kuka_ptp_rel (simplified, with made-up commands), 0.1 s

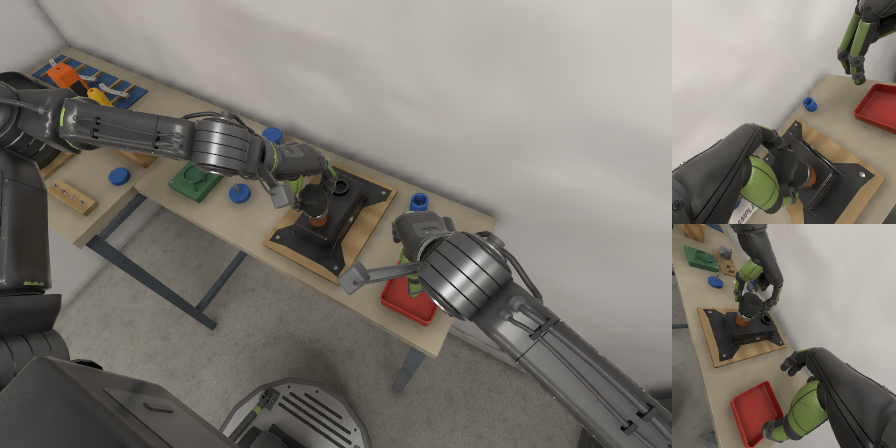R joints 107 52 -91 123 82 -66 41, 434 -113 156, 1 0 -100, 82 57 0, 76, tips 15 1 125, 24 93 126, 6 92 125, -10 40 66, -21 39 59. L joints 116 41 -107 115 76 -62 61, 480 95 138, -1 -1 -100, -94 33 0, 44, tips 13 -17 124, 24 -77 125, 6 -75 125, -10 -41 57, -22 -41 52. Torso joints 350. Base. Camera 200 -170 664, 41 32 -85, 50 -86 -8

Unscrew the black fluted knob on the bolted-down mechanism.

R: GRIP(76.0)
L: PTP_REL {A1 0.38, A2 -4.01, A3 -0.15, A4 -1.14, A5 0.11, A6 -7.19, A7 12.52}
L: GRIP(28.2)
L: SET_thumb({thumb_x 0.1, thumb_y -6.0, thumb_z -2.2})
L: SET_index({index_x -1.0, index_y 4.6, index_z -0.3})
L: SET_middle({middle_x 0.2, middle_y 2.7, middle_z -0.9})
